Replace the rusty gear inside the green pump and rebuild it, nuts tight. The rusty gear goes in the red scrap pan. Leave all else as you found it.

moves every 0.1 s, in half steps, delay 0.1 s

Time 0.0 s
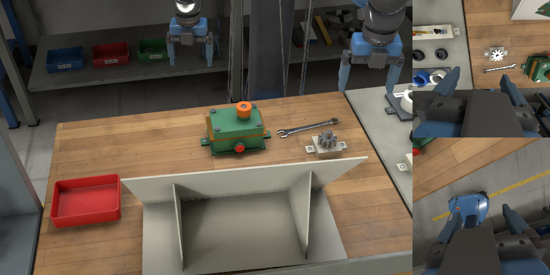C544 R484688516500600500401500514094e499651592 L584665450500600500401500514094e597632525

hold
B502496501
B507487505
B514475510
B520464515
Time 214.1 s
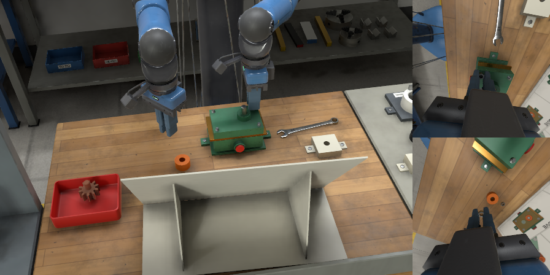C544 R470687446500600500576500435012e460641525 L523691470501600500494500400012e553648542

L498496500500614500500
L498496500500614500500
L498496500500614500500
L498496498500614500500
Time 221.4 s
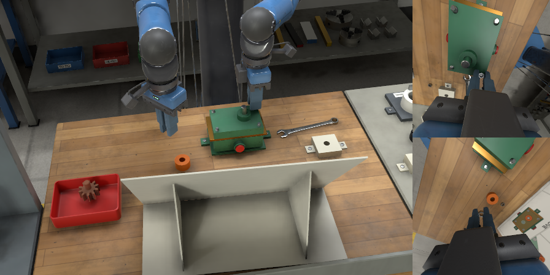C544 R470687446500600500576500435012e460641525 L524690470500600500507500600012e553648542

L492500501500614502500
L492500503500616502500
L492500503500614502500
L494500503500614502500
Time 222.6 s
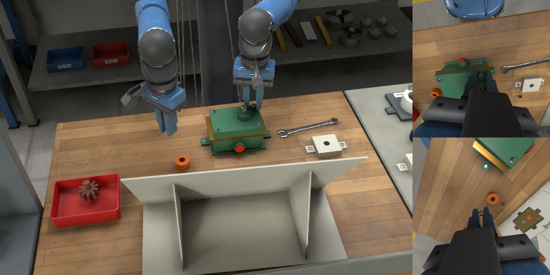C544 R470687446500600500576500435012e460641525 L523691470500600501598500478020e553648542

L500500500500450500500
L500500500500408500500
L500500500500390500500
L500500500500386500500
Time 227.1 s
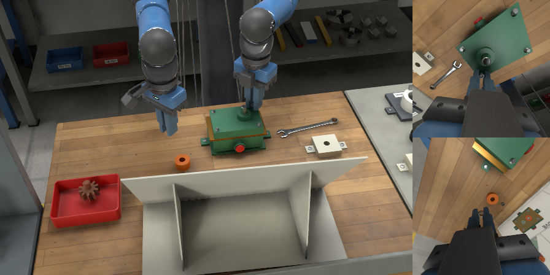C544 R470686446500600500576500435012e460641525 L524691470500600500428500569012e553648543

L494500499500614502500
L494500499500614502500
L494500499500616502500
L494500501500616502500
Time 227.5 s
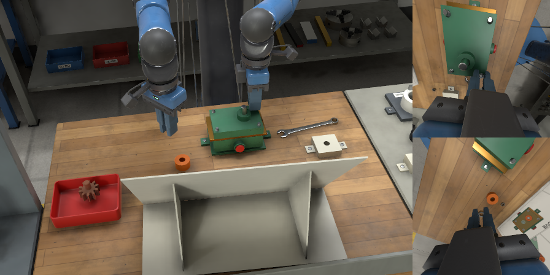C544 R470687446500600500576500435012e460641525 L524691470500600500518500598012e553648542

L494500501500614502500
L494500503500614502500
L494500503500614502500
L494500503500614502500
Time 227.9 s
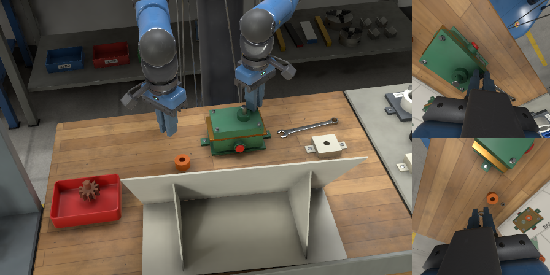C544 R470687446500600500576500435012e460641525 L523691470500600500587500550012e553648542

L494500503500614502500
L495500505500606500510
L497500504500566500508
L497500504502524502500
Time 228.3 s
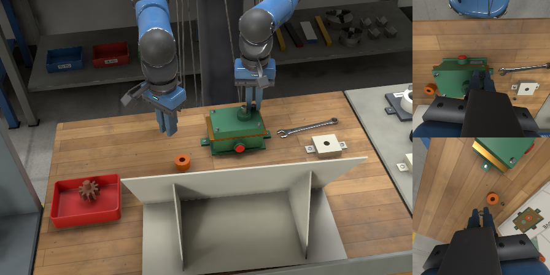C544 R470687446500600500576500435012e460641525 L523691470500600500598500481020e553648542

hold
L500498500500492500500
L500500500500450500500
L500500500500408500500
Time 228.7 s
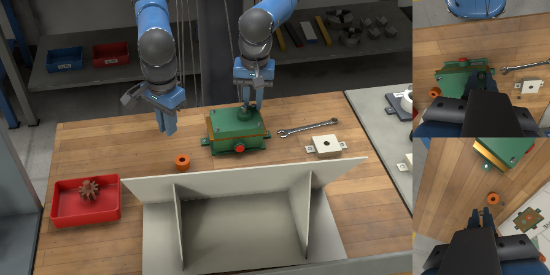C544 R470687446500600500576500435012e460641525 L523691470500600500600500495020e553648542

L500500500500390500500
L500498500500386500500
L500498500500386500500
L500500500500386500500
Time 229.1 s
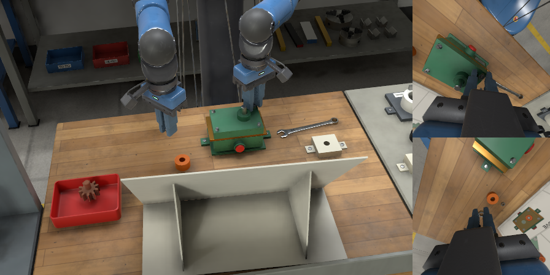C544 R470687446500600500576500435012e460641525 L523691470500600500577500564020e553648542

L500500500500386500500
L500500500500386500500
L500500500500386500500
L500500502500386500500
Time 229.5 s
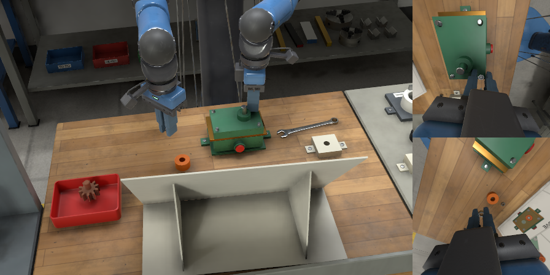C544 R470687446500600500576500435012e460641525 L523691470500600500490500599020e553648543

L500498502500386500500
L500498500500386500500
L500500500500386500500
L500500500500386500500
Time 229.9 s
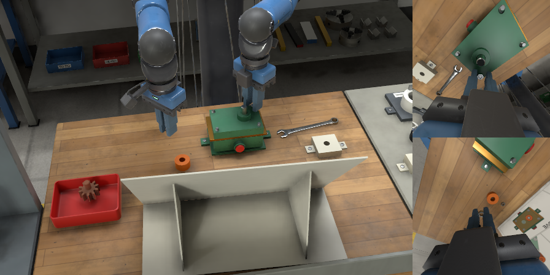C544 R470687446500600500576500435012e460641525 L523691470500600499417501556020e553648543

L500500500500386500500
L500500500500386500500
L500498500500386502500
L500498500500386502500
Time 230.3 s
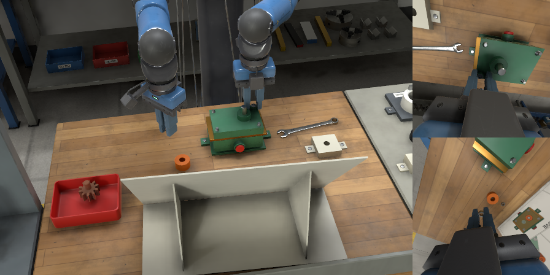C544 R470687446500600500576500435012e460641525 L523691470501600500401501483020e553648542

L500500502500386500500
L500500502500386500500
L500500500500386500500
L500500500500386500500
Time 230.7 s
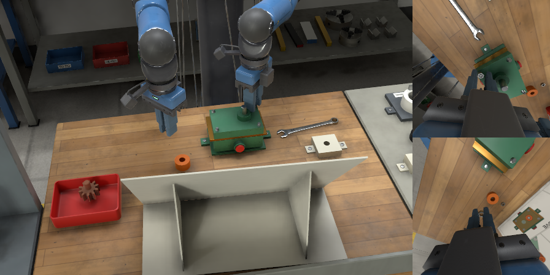C544 R470687446500600500576500435012e460641525 L523691470500600500459500409020e553648542

L500498500500386500500
L500498500500394500480
L500500500500434500500
L500500502500478500500
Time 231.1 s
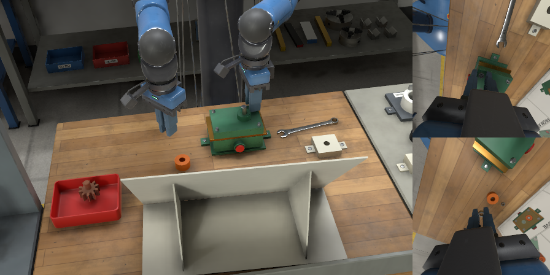C544 R470687446500600500576500435012e460641525 L523691470500600501529500404020e553648542

L500500502500496500500
L500500502
hold
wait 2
L500500502500548500500
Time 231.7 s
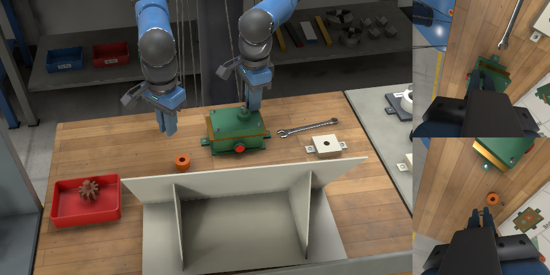C544 R470687446500600500576500435012e460641525 L523691470500600500531500405012e553648542

L500500502500594500500
L500500502500608500500
L500500500500610500500
L500500500500612500500
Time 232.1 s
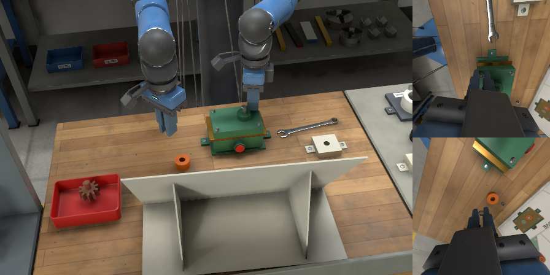C544 R470687446500600500576500435012e460641525 L523691470500600500465500406012e553648542

L500500500500610500500
L500500498500610500500
L500500498500610500500
L498500498500610500500
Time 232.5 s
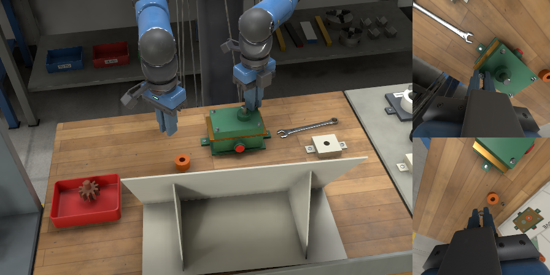C544 R470686446500600500576500435012e460641525 L523691470500600500407500464012e553648543

L498500498500610500500
L498500498500610500500
L496500497500612500500
L496500497500612500500
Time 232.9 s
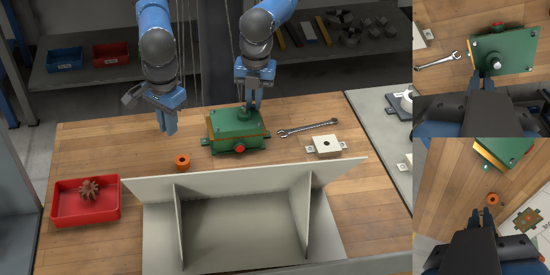C544 R470686446500600500576500435012e460641525 L523691470500600500411500545012e553648543

L496500498500610502500
L494500499500610502500
L494500499500612502500
L494500499500612502500
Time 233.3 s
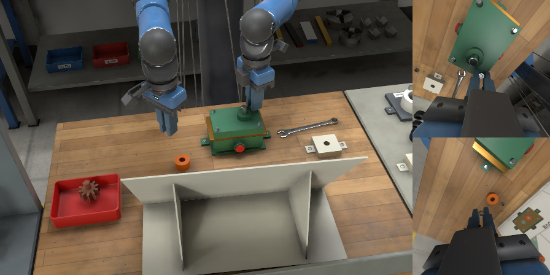C544 R470687446500600500576500435012e460641525 L524691470500600500475500597012e553648542

L494500501500610502500
L494500501500610502500
L494500501500610502500
L494500503500610502500
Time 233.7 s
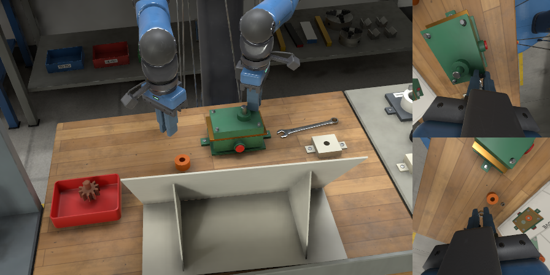C544 R470687446500600500576500435012e460641525 L524691470500600500547500588012e553648542

L494500503500604502500
L494500503500564502500
L494500503500524502500
hold
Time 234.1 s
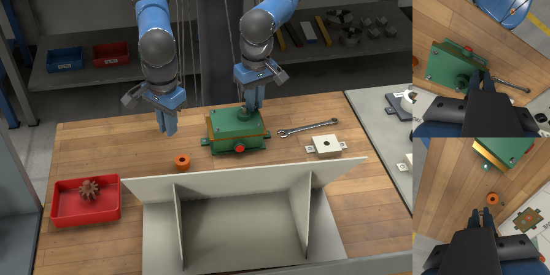C544 R470687446500600500576500435012e460641525 L523691470500600500593500538012e553648542

hold
L496500502502500500510
hold
hold
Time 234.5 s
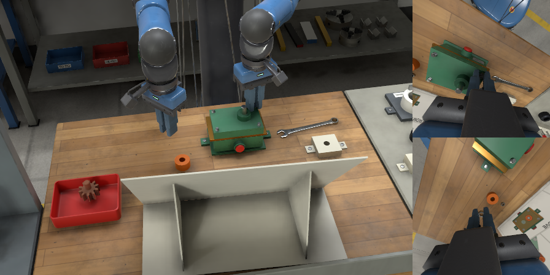C544 R470687446500600500576500435012e460641525 L523691470500600500593500537012e553648542

hold
L498498502
L500488502
L502476500
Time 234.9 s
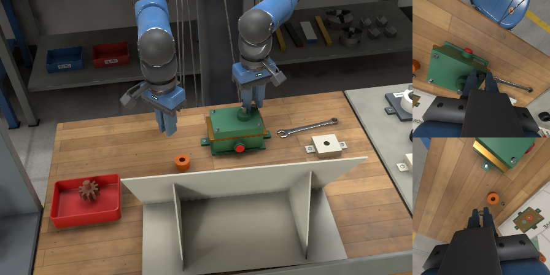C544 R470687446500600500576500434012e460641525 L523691470500600501593500537022e553648542

R508498503 L503464496498496500500
R521498504 L505460493500486500500
R541498507 L514478486500466500500
R559496509 L527502475500446500500
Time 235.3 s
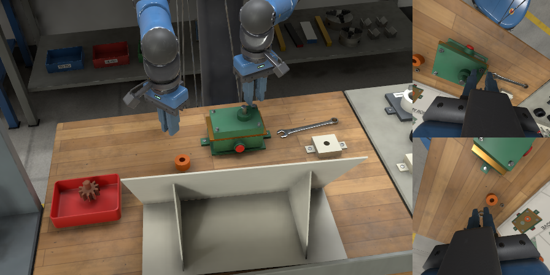C544 R473686447500600500575500434012e462641525 L524684469500600500590500544022e553647540

R576494513 L538516465500426500500
R586494514 L545522456500412500500
R580496513 L547524456500406500500
R566496510 L547524454500404500500
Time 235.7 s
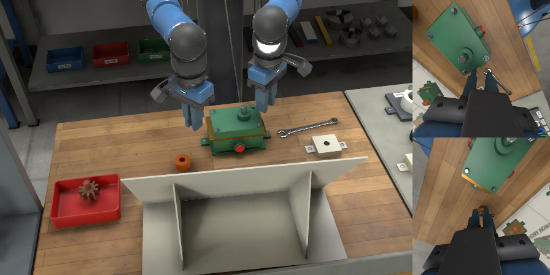C544 R490685449500600500576500435012e468640525 L532687460500600500550500587022e555645535

R545498509 L545524454500404500500
R527498505 L545522454498404500500
R512498503 L545524456498404498500
L547524456500404498500
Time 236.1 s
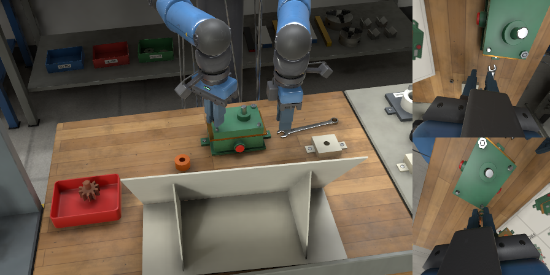C544 R499685450500600500576500434012e471639525 L541692451499600500487500599022e556643529

R500500500 L547524454500406500500
L547524454498404500500
L547524454498404500500
L545522456500406500500
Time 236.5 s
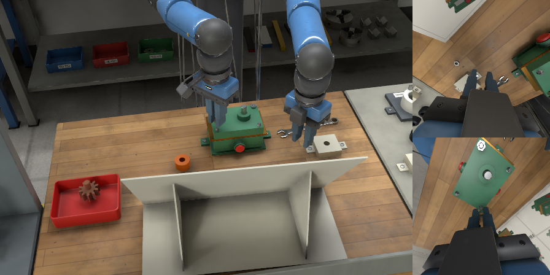C544 R499685450500600500576500434012e471639525 L553699440500600500418500558022e560638518

L542520461500414500500
L536516465500426498500
L525510477500448498500
L514506486498468500500
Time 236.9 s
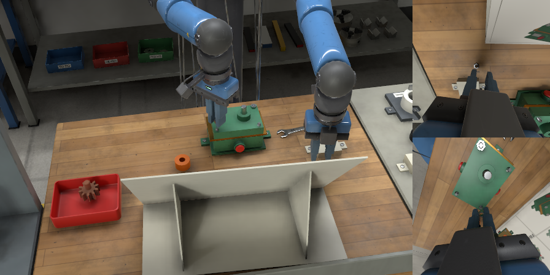C544 R499685450500600500576500435012e471639525 L561703432500600500400500505022e562633511

L507502493498484500500
hold
hold
hold
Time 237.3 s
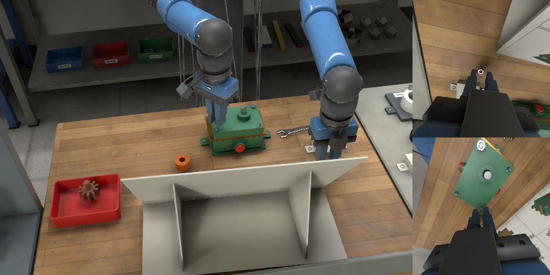C544 R499685450500600500576500435012e471639525 L563704430500600500401500490022e563631509

hold
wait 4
L500502500
hold
hold
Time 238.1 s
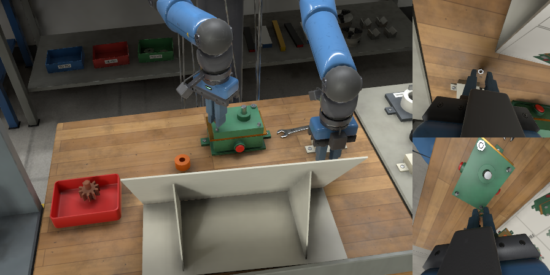C544 R499685450500600500576500435012e471639524 L563704430500600500400500490022e563631509

hold
R500508500
R498516502
R498520502
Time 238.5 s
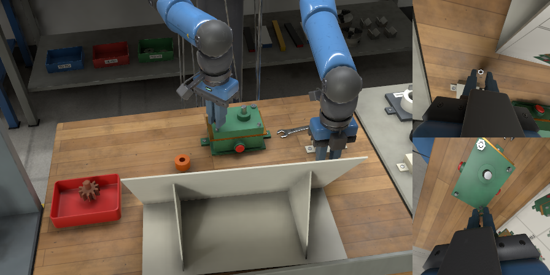C544 R499687451500600500576500435012e471639525 L563704430500600500400500490022e563631509

R500520500
R500518500
R500512500
hold
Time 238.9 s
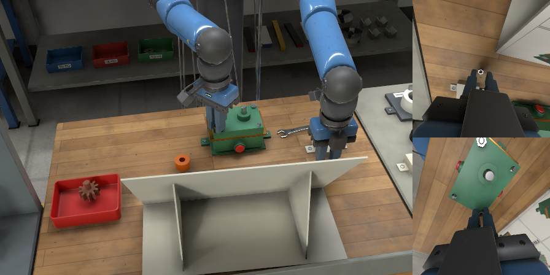C544 R499691450500600500576500435012e471639525 L563704430500600500400500490022e563631509

hold
hold
hold
R500502500500546500500 L500508502
R500502500500592500500 L500516504
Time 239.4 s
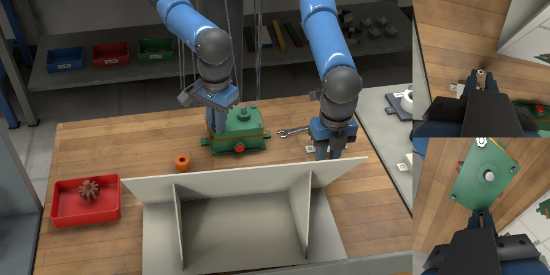C544 R499691450500600500566500425012e471639525 L563705430500600500400500490022e563631509

R500502500500608500500 L500522504
R500502500500610500500 L500524500
R500502500500610500500 L500518498
R500502500500610500500 L500510498
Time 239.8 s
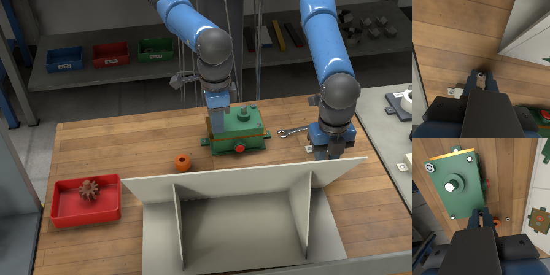C544 R499691451500600500489500401012e471639525 L563710430500600500400500490022e563631508

R500502500500610500500
R500502500500610500500
R500502500500612500500
R500502500500612498500
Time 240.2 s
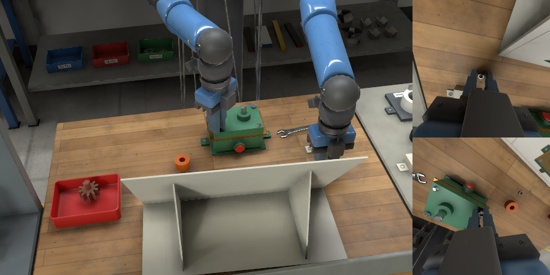C544 R499691451500600500418500442012e471639525 L563710430500600500400500490022e563630508

R500502500500610498500
R500502498500610500500
R500502498500610500500
R500502498500610500500
